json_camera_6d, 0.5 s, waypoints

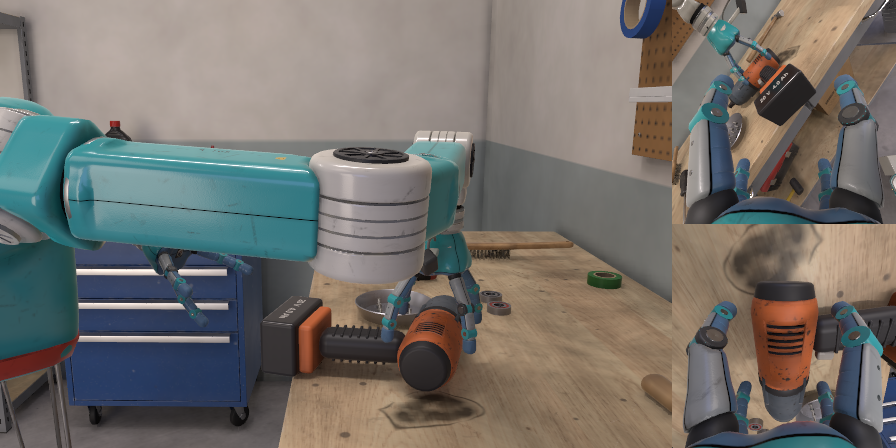R 126 129 767, -2 98 21, -46 -20 86, 126, tips 0 -69 123, 69 0 123, 0 70 123, -69 0 123. L -170 79 857, 81 49 -31, -42 12 -90, 126, tips 0 73 123, 73 0 123, 0 -73 123, -73 0 123. Camera 1247, 0 -98 -20
{"right": {"position": [0.126, 0.129, 0.767], "rotation": [-0.885, 0.083, -0.458, -0.465, -0.195, 0.864], "gripper": 0.126, "thumb": [0.000, -0.069, 0.123], "index": [0.069, 0.000, 0.123], "middle": [0.000, 0.070, 0.123], "ring": [-0.069, 0.000, 0.123]}, "left": {"position": [-0.170, 0.079, 0.857], "rotation": [0.398, -0.865, -0.306, -0.421, 0.124, -0.898], "gripper": 0.126, "thumb": [0.000, 0.073, 0.123], "index": [0.073, 0.000, 0.123], "middle": [0.000, -0.073, 0.123], "ring": [-0.073, 0.000, 0.123]}}

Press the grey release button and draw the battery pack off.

{"right": {"position": [0.095, 0.071, 0.757], "rotation": [-0.820, 0.236, -0.522, -0.572, -0.365, 0.734], "gripper": 0.114, "thumb": [0.000, -0.064, 0.123], "index": [0.062, 0.000, 0.123], "middle": [0.000, 0.062, 0.123], "ring": [-0.064, 0.000, 0.123]}, "left": {"position": [-0.155, 0.089, 0.850], "rotation": [0.398, -0.865, -0.306, -0.421, 0.125, -0.899], "gripper": 0.126, "thumb": [0.000, 0.073, 0.123], "index": [0.073, 0.000, 0.123], "middle": [0.000, -0.073, 0.123], "ring": [-0.073, 0.000, 0.123]}}
